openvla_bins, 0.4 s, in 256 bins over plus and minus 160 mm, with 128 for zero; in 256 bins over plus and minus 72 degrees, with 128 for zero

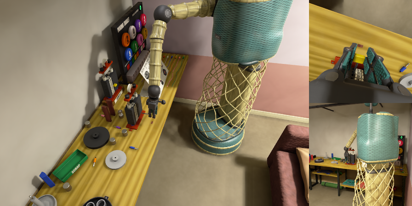R -12 80 1500, -4 70 71, -30 67 -68, 31. Base. Camera 1194, -7 -72 -69

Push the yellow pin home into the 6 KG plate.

112 119 126 128 128 128 1 128 128 128
